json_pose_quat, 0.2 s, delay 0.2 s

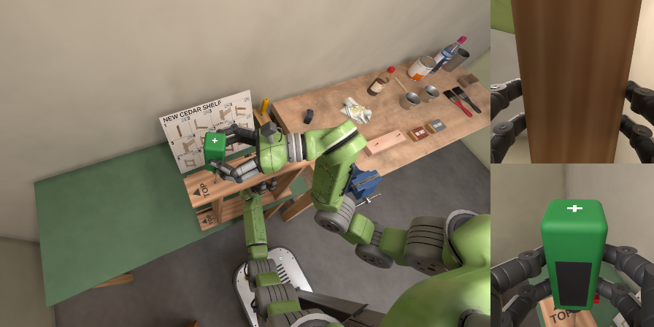R 479 191 598, 43 84 -33, 89 -45 3, 34, tips 18 -23 145, 18 28 146, -18 26 146, -18 -24 145. L 473 44 407, 0 0 100, 100 -6 0, 86, tips 19 52 147, 18 -50 147, -18 -49 147, -18 52 147. Base. Camera 273 283 1035, 34 -29 -90, -45 -89 11
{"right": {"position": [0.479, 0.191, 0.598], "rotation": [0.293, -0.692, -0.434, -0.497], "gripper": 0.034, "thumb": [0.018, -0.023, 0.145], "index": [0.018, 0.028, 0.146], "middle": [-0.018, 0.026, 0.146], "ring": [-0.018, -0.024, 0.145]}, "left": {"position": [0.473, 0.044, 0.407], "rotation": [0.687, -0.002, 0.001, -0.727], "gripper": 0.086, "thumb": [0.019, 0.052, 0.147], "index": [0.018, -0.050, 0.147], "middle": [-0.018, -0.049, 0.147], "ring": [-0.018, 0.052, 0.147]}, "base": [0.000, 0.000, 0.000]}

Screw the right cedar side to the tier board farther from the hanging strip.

{"right": {"position": [0.480, 0.191, 0.595], "rotation": [0.293, -0.693, -0.434, -0.496], "gripper": 0.020, "thumb": [0.018, 0.018, 0.121], "index": [0.018, -0.028, 0.108], "middle": [-0.018, -0.029, 0.109], "ring": [-0.018, 0.029, 0.109]}, "left": {"gripper": 0.071, "thumb": [0.019, 0.051, 0.147], "index": [0.018, -0.045, 0.147], "middle": [-0.018, -0.045, 0.147], "ring": [-0.018, 0.046, 0.147]}}
